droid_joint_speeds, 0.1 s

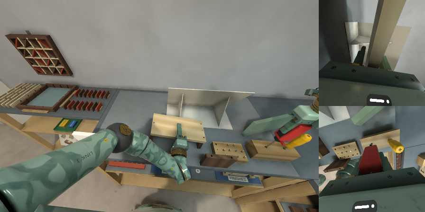R joints 90 80 -90 94 121 -102 47, 421 -501 230, 1 0 -100, -2 -100 0, 42. L joints 64 -13 -133 72 31 -127 -104, 477 -64 109, 100 0 0, 0 -16 99, 36. Torso joints 388. Base. Head 5 46. Camera 130 6 627, 70 6 -72, 8 -100 0

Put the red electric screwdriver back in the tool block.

[-0.24, -0.04, -0.06, -0.04, -0.23, 0.38, -0.16, 0.99, 0.00, 0.00, 0.00, 0.00, 0.00, 0.00, 0.00, 0.67, 0.000, 0.000, 0.000, 0.00, 0.00, 0.00]
